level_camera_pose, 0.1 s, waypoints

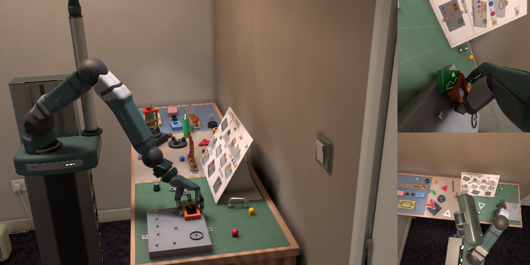R -59 824 1342, 9 90 -43, 99 -3 15, 32, tips 10 14 124, 14 78 124, 6 45 63. Base. Camera 867, -1 36 93, 100 4 0
R485706585509590457599497515032t500500500i500500500m500500500 B500500500

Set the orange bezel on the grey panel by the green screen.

R485706586508590457599499516018t506534492i506465490 B500500499
